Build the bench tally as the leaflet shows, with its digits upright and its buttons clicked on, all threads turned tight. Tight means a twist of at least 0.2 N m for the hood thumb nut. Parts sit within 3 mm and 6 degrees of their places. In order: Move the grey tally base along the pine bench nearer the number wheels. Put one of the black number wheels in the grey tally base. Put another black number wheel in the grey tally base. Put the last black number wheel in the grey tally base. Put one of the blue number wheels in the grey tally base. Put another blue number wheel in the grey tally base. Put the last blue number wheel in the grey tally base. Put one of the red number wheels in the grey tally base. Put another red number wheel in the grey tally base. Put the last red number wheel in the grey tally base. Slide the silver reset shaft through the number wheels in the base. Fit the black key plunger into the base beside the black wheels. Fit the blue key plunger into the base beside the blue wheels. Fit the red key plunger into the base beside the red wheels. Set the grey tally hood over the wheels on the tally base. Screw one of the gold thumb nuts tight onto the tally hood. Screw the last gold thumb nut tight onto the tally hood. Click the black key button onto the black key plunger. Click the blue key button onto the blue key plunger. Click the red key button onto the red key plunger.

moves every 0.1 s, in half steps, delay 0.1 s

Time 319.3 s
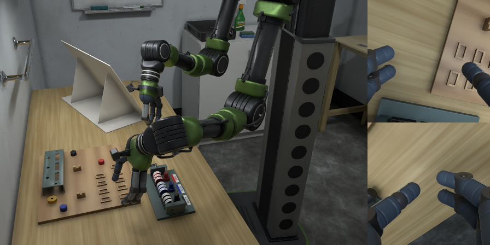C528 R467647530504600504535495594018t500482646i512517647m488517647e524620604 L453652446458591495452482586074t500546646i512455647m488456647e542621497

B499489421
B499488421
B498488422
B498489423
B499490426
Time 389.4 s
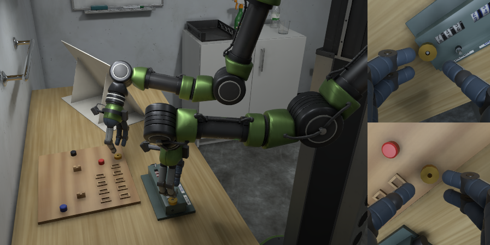C528 R441662510500600500531500595030t500476646i512523647m488523647e532611521 L489654445498600499536502593026t500522646i512479647m488479647e570595433

R501544498 L436500505487570563500t500494498i500504499m500505498
R502546499t500504500i500496500m500496500 L432494512484580566500t500495500i500505500m500506500
R502534499t500505500i500495500m500495500 L436488522482586566500t500497501i500504501m500504501
Rt500505500i500495500m500495500 L444482528478590563500t500497501i500504501m500504501
Rt500505500i500495500m500495500 L454480533476592558500i500502500m500501500
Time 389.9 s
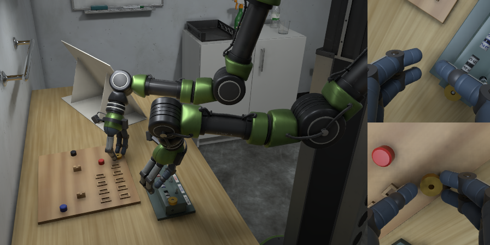C528 R440670510500600500531500595022t500480646i512519647m488519647e532611521 L475653448455589502571534561013t500516646i512485647m488486647e574598436

Rt500505500i500495500m500495500 L462478539474594555500t500496499i500503499m500504499
R502498501t500503500i500498500m500495500 L475480545471598550500t500497500i500503500m500503500
Rt500503499i500498499m500498499 L485482548469600545500t500497499i500503499m500503499
Rt500506497i500496498m500497498 L499488549466602538500t500499500i500502500m500501500
R504494499t500509496i500493497m500494497 L507494550466602534500
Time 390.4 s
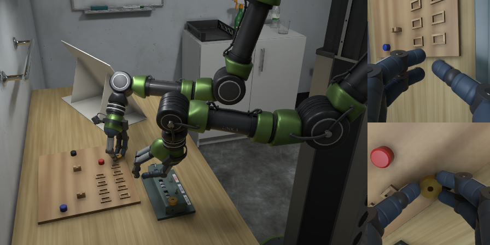C528 R440670510500600500531500595017t500483646i512517647m488517647e532611521 L468649457436572525575567499006t500512645i512489646m488489646e577600438

R510476494500494500500 L521504545463602529500
R522452487500484500500m500493498 L532512540460604524500
R547428474500470500500i500493498 L543518531457604519500
R571416460500458500500 L550526520454604514500
R598428446500448500500 L557532510452604507500
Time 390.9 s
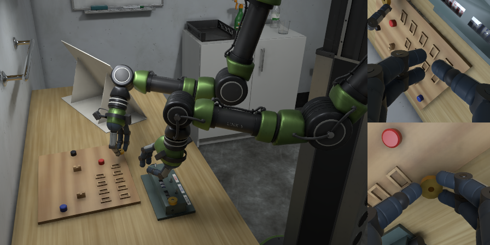C528 R446661507500600500518500598016t500484645i512516646m488517646e536612520 L474651465451573547539567437006t500512645i512489646m488489647e581602441

R616448435500440500500 L563536499449604503500
R628474430501438498500 L564536485449604498500
R628492428501440498500 L563534476449598496500
R613502438501450498500 L546524477462572496500
R591506450498462499500
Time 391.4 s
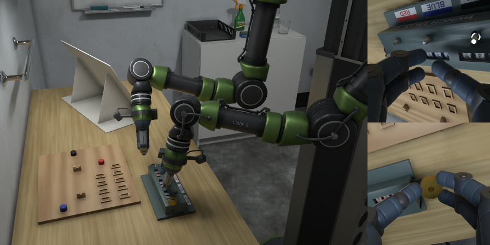C528 R469655493500600501478499598016t500484645i512516647m488517646e551614519 L486659463483589543484540410006t500512645i512489646m488489647e584604442

R559506467498476499500 L512504493
R534504481498486499500
hold
hold
R504498499
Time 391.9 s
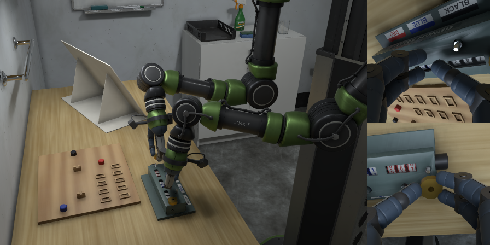C528 R477656489500600500468500595016t500484645i512516647m488517646e556614520 L488659462487591540478537410006t500512645i512489646m488489647e585604442

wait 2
R493504494502500499500 L502504501
R486508490503498497500 L502508501
R484512489 L502512499
R491514493 L502512499499498502500
R499514498501500498500 L502512499
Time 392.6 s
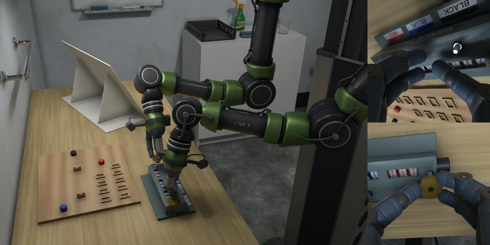C528 R475658488501600501467500594016t500484645i512516647m488517646e552614519 L488661462487591540478537410006t500512645i512489646m488489647e585604442

R502514499 L504512501
R502514499 L504512501
R502514501 L504514501
R502510501 Lt500502501
R502506501
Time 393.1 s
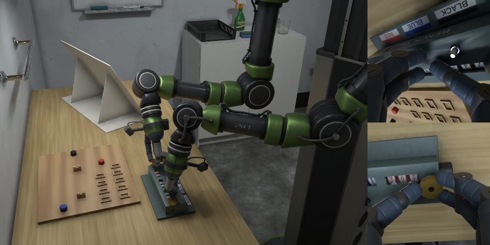C528 R475661488502600501467500594016t500484645i512516647m488517646e552614519 L487663462485591540479536409003t500509644i512489646m488489647e585604442

L504510501t500505503
Lt500506503
Lt500507504
Lt500508504
Rt500505498i500494498m500494498 Lt500509504
Rt500502499i500498499m500498499 L505512504t500510504
Rt500499500i500501500m500501500 L503514503t500511504
Rt500498500i500502500m500502500 L503518503t500512505
R497500497t500497500i500503500m500503500 L503520503t500513505
